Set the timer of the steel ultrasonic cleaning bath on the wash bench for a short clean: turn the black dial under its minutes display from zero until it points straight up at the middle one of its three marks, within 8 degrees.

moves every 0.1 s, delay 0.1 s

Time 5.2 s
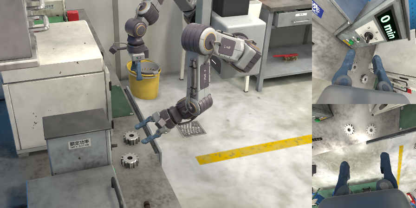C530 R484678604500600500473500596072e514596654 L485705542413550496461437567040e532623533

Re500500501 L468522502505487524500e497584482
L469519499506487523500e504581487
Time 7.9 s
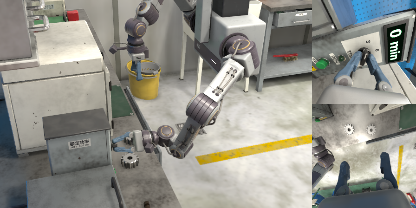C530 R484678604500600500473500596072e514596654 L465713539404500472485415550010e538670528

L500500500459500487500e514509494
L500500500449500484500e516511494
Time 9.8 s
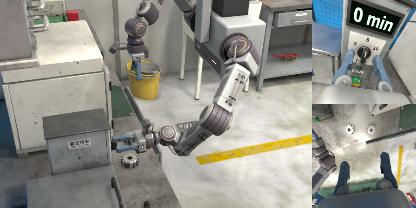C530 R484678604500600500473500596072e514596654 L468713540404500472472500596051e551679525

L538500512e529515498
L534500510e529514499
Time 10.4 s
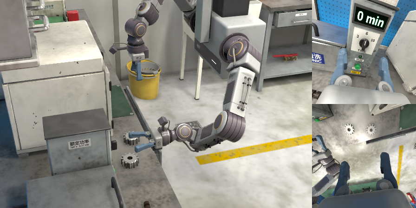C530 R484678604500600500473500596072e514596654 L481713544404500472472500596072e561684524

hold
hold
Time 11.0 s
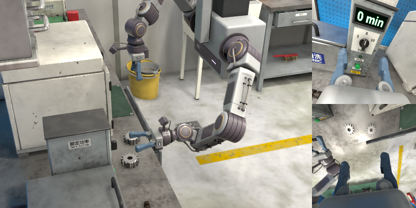C530 R484678604500600500473500596072e514596654 L481713544404500472472500596072e561684524

hold
hold
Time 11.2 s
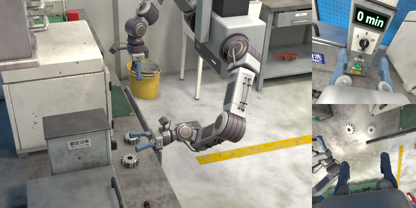C530 R484678604500600500473500596072e514596654 L481713544404500472472500596072e561684524

hold
hold
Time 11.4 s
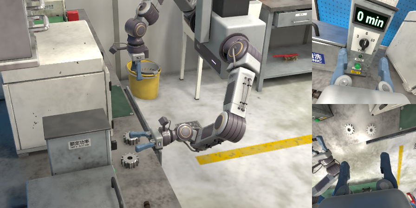C530 R484678604500600500473500596072e514596654 L481713544404500472472500596072e561684524

hold
hold
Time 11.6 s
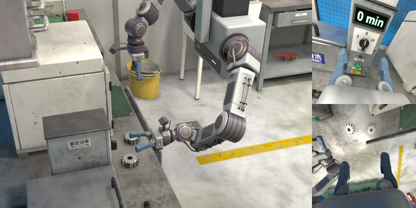C530 R484678604500600500473500596072e514596654 L481713544404500472472500596072e561684524

hold
hold
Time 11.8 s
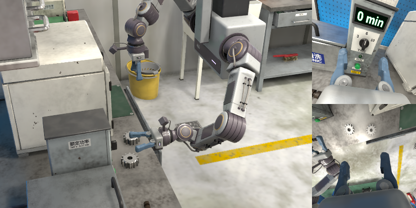C530 R484678604500600500473500596072e514596654 L481713544404500472472500596072e561684524

done
